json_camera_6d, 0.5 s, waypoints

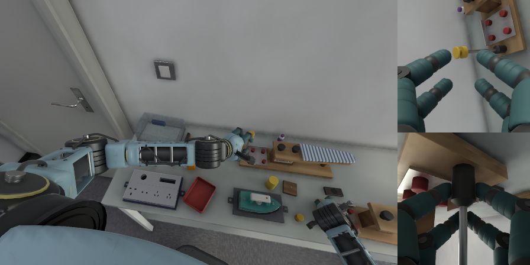R 514 296 667, 61 23 76, -44 -70 57, 17, tips 19 -17 130, 19 17 130, -19 5 130, -19 -4 130. L 161 39 623, 62 -7 78, -29 91 31, 25, tips 19 21 131, 19 -21 131, -19 -21 131, -19 21 131. Base. Head 23 52. Camera 1569, 0 -62 -79
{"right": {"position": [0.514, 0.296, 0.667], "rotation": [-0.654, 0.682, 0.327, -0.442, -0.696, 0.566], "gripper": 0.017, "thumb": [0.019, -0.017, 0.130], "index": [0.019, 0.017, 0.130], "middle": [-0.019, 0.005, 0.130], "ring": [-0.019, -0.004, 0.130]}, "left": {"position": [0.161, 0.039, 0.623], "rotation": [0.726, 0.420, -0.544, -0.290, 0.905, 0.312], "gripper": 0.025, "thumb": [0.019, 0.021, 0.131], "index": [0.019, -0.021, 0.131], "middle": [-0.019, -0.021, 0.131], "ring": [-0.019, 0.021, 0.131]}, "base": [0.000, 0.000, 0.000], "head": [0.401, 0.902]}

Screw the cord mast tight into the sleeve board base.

{"right": {"position": [0.511, 0.296, 0.667], "rotation": [-0.697, 0.604, 0.387, -0.307, -0.739, 0.600], "gripper": 0.003, "thumb": [0.019, 0.011, 0.115], "index": [0.019, -0.022, 0.103], "middle": [-0.019, -0.032, 0.098], "ring": [-0.019, 0.033, 0.098]}, "left": {"position": [0.160, 0.039, 0.623], "rotation": [0.726, 0.419, -0.545, -0.289, 0.905, 0.312], "gripper": 0.027, "thumb": [0.019, 0.022, 0.131], "index": [0.019, -0.021, 0.131], "middle": [-0.019, -0.022, 0.131], "ring": [-0.019, 0.021, 0.131]}, "base": [0.000, 0.000, 0.001], "head": [0.401, 0.902]}
